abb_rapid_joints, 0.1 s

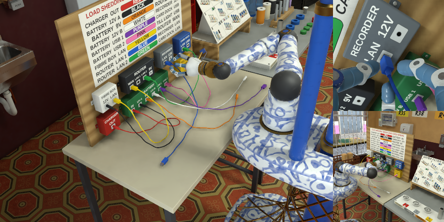R joints 75 85 80 140 -1 -64 98, 595 -37 181, 99 1 -14, -14 1 -99, 26, tips 0 -21 147, 18 10 147, -18 10 147. Torso joints 556. Base. Camera -273 1089 975, 52 -61 -60, -80 -60 -8
MoveAbsJ [74.6,85.4,79.7,140.5,-1.0,-64.4,98.3], vmax, fine, tool0;
g_MoveTo 26.1;
Set_thumb [0.0,-21.3,147.0];
Set_index [18.3,10.4,146.8];
Set_middle [-18.1,10.4,146.8];
Set_torso [555.9];
Set_base [0.0,0.0,0.0];

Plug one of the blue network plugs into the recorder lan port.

MoveAbsJ [74.7,85.7,79.5,140.5,-1.7,-64.5,98.4], vmax, fine, tool0;
g_MoveTo 26.0;
Set_thumb [0.0,-20.9,146.4];
Set_index [18.6,11.0,146.5];
Set_middle [-18.8,10.9,146.8];
